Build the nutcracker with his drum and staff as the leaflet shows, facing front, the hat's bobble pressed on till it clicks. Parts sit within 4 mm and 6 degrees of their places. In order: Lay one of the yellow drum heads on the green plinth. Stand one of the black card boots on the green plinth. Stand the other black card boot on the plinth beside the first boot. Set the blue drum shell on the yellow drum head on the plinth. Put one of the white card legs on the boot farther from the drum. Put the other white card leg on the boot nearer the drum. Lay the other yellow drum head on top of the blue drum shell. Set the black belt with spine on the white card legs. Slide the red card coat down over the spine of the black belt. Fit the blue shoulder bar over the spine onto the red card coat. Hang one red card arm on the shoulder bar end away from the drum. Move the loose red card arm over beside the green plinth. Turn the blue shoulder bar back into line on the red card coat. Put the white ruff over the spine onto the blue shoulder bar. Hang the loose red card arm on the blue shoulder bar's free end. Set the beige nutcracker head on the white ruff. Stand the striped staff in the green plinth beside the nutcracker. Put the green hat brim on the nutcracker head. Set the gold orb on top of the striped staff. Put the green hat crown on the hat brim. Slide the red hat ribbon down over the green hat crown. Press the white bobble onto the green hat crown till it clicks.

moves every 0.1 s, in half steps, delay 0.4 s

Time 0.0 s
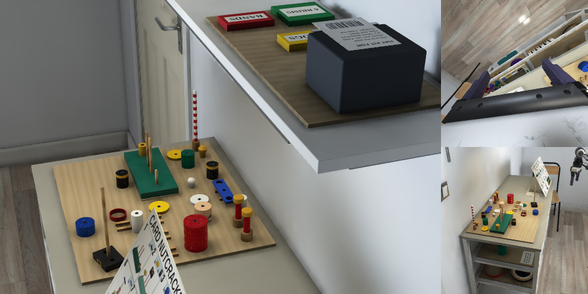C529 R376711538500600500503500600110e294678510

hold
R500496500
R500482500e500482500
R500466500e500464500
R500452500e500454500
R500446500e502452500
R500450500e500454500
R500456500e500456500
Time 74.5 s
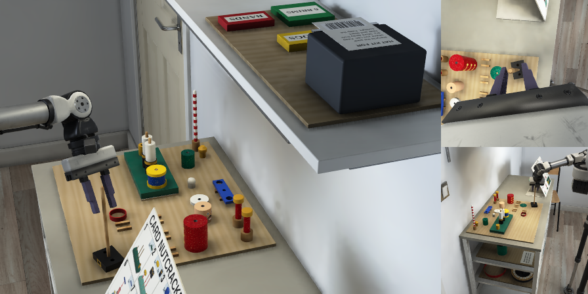C529 R438724585530587460420500440030e356655548

hold
hold
hold
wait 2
R500488504
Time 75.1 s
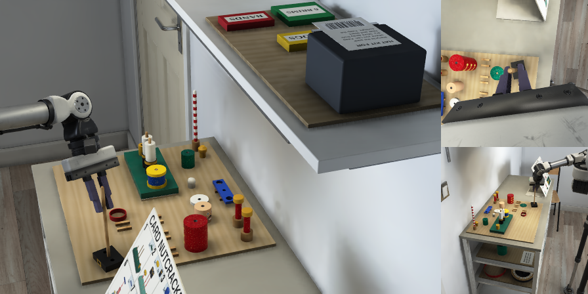C529 R438724585530587460420500440008e356655548

R501478508
R505474520
R506474532500496500500
R508478535500484500500
R510482535500474500500
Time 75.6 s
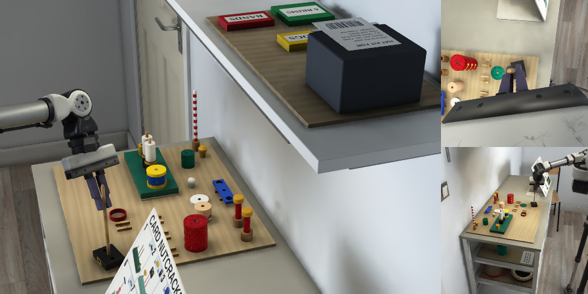C529 R438723585530587460420500440007e356654548

R510484537500468500500
R509482539500464500500
R511482539500462500500
R511480541500462500500
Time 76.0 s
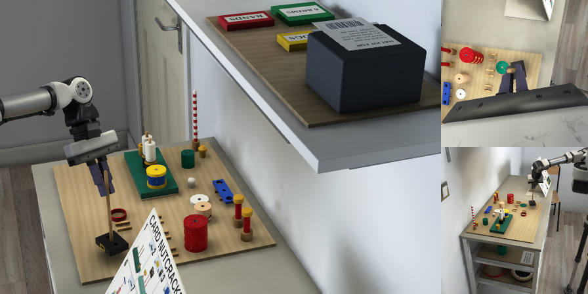C529 R439718592533587462425500434007e359652549

R509482541502464500500
R509482541502464500500
R509482541500462500500
R509480541500462500500
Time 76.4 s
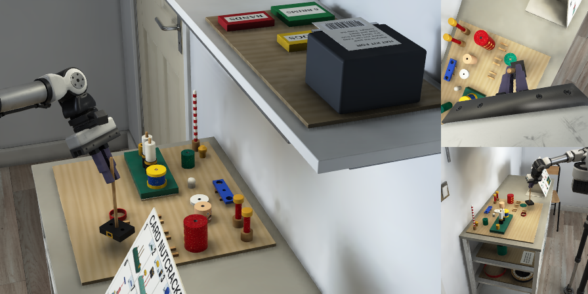C529 R441714600542587472445500417007e358651549

R507480541500464500500
R507480541500464500500
R507482543500462500500
R509482543502462500500
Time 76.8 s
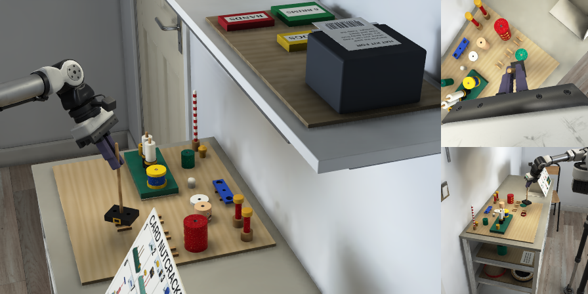C529 R443709610548587487474500404007e357651549

R507482541502464500500
R507480541500464500500
R507480543500462500500
R505482542500462500500
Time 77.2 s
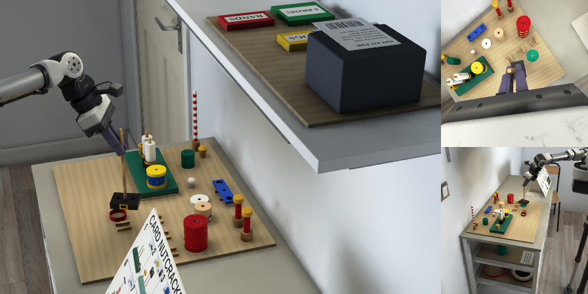C529 R445705618550587499498500400007e358651549

R505482540500464500500
R505482540502464500500
R505480540502462500500
R505480540500462500500
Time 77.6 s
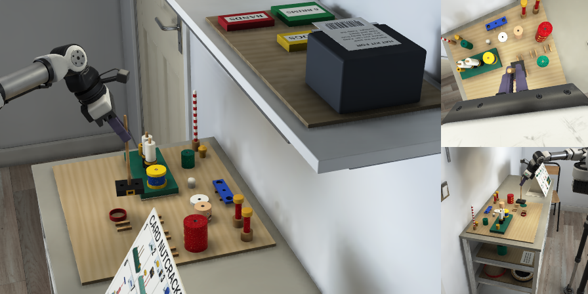C529 R446701629547587514529500404007e362653549

R505482540500464500500
R503482540500464500500
R503480540500464500500
R503480540500462500500
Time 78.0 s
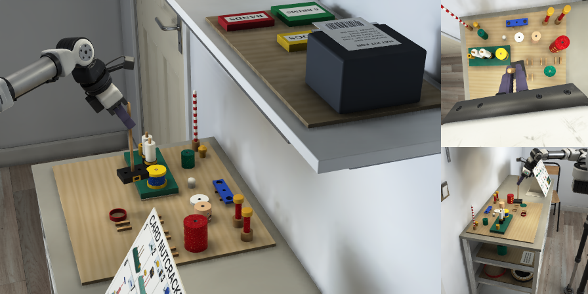C529 R447696637541587527555500416007e368655551

R505482540500462498500
R505484540502464500500
R503486542502464500500
R503488542500464500500
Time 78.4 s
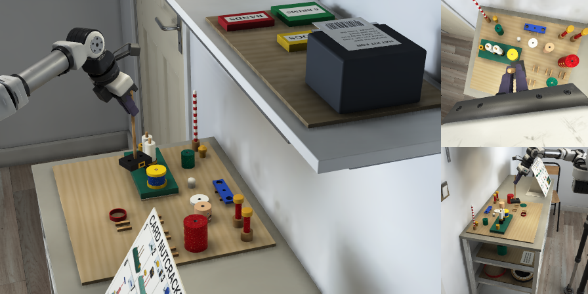C529 R448693645534587536573500432007e373657552

R503490542500462500500
R503492542500462500500
R503494542500464500500
R503496542500464500500
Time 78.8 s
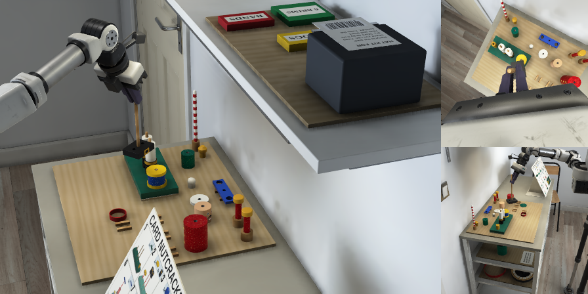C529 R449689655521587545591500458007e385660558

R503498542500464500500
R503500542500464500500
R503502540500464500500
R503504540500464500500
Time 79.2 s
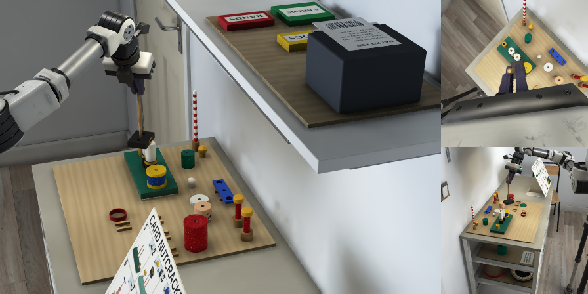C529 R449688663509587549598500482007e393662563

R501508538500464500500
R502508536500466498500
R502506528500474498500
R501504518500484500500
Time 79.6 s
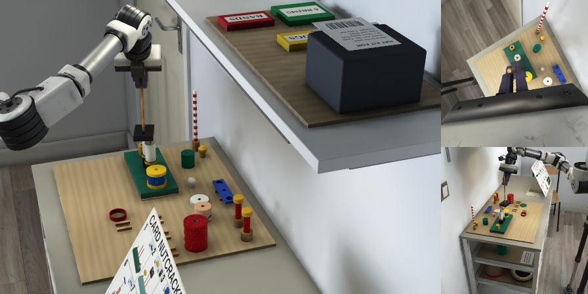C529 R450688672495587549600500509007e403664571

hold
R500500500500498500500
hold
hold
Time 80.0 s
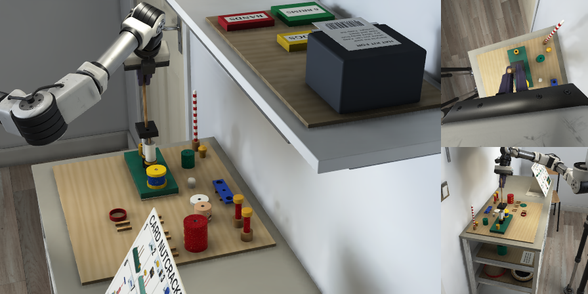C529 R450690679484587546595500532007e411666581

hold
R502506500
R504510502
R502514502
R500516500
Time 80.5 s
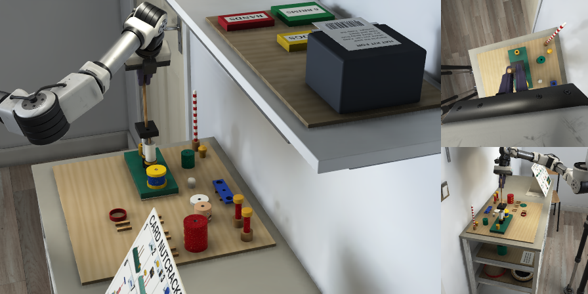C529 R450690679484587546594500533007e411666581

R500514498
R500510500
R500506500
hold
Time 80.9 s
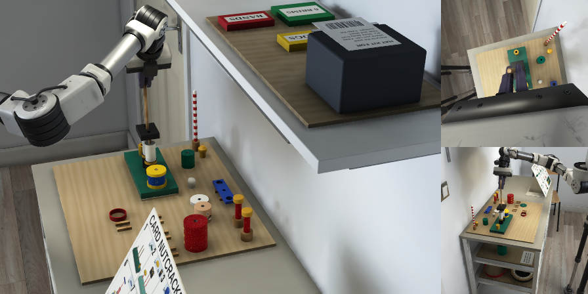C529 R450692680484587546594500533007e412667581

hold
R500508500
R500514500
R500510500
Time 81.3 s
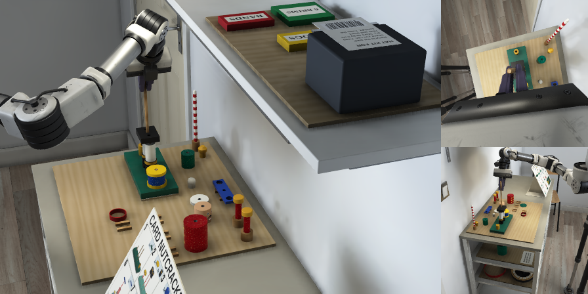C529 R450694680484587546594500533007e411669581

hold
hold
R500500500500500500523
hold
hold
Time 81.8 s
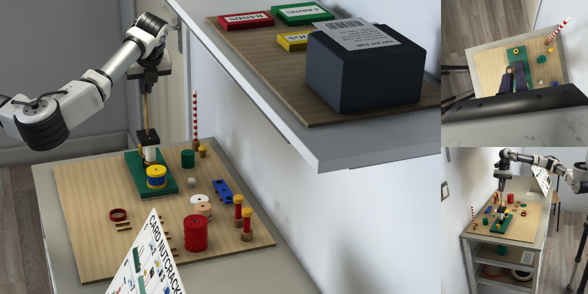C529 R450696680484587546594500533007e411670580

hold
hold
hold
hold
hold
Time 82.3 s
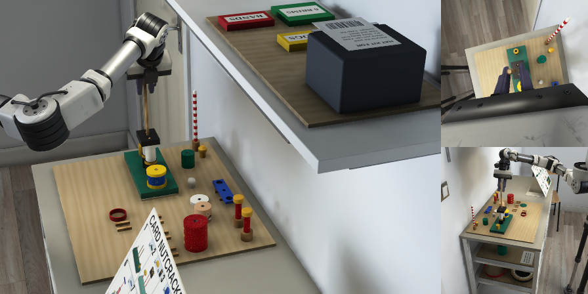C529 R450696680484587546594500533030e411670580

R502496494
R507496484502500500540
R517510463502498500500
R526528440500496500500
R533540424500494500500
R538544414500492500500
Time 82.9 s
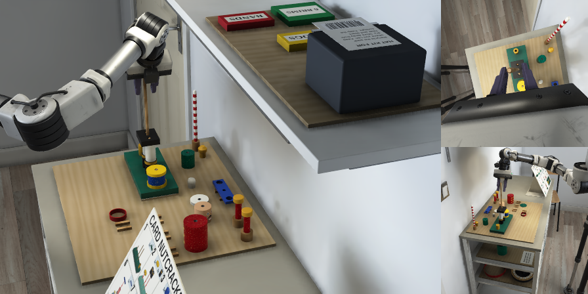C529 R451695678484587547594500533030e411670580

R538546412498490500500
R538548412498490500500
R538548410500492500500
R538546410500492500500
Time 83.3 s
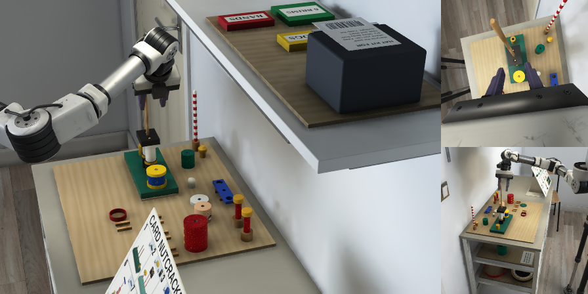C529 R458703663482587547593500537057e406675574

R538546412500490500500
R538548412498490500500
R538548412498492500500
R538546412498492500500
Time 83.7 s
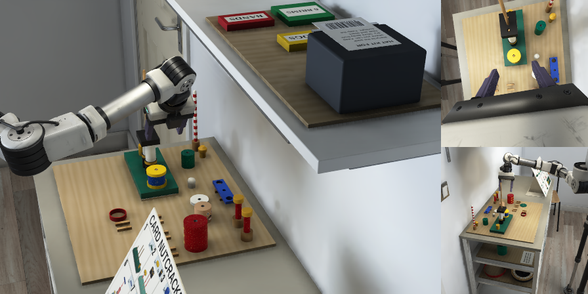C529 R466712646479587545590500543070e404679572

R538546412498492500500
R538546414500492500500
R538546416500492498500
R535542420498492498500
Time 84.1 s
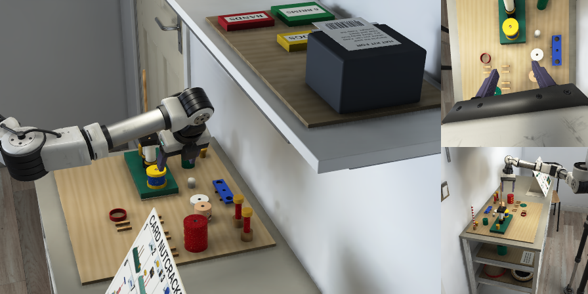C529 R475723625475587543587500550070e404683573

R526532440498494498500
R517518463498496500500
R509508483
hold
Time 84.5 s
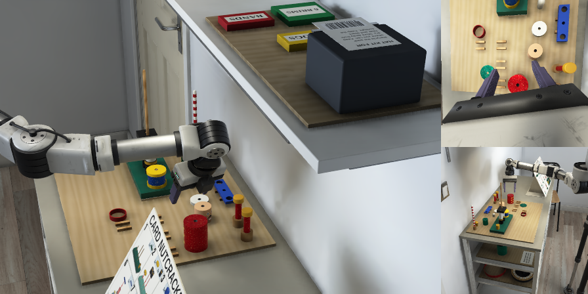C529 R483732608473586543584500554070e408683577

hold
hold
hold
R502510500
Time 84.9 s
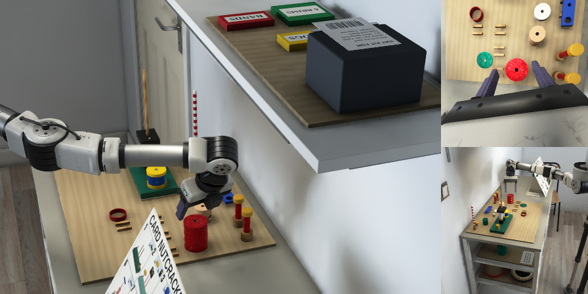C529 R486736601471587541583500556070e412683583

R502522500
R500538502
R500546500
R500540500
R500528500
